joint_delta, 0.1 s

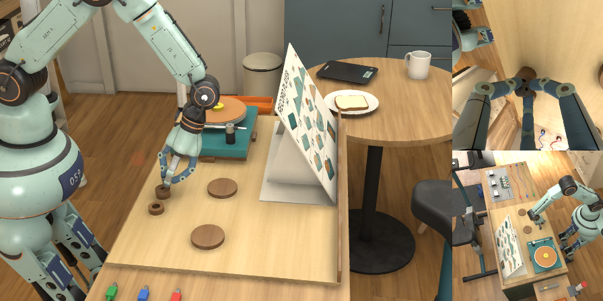R joints 2 36 105 -15 57 40, 386 -75 60, -39 -21 -90, 81 -55 -22, 18, tips 0 -18 146, 10 6 144, -18 12 146. Torso joints 301. Base. Camera 760 -1206 869, -16 83 -53, 99 16 -5

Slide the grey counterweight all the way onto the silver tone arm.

R497510495499501504485t500505498i501501500m504494497
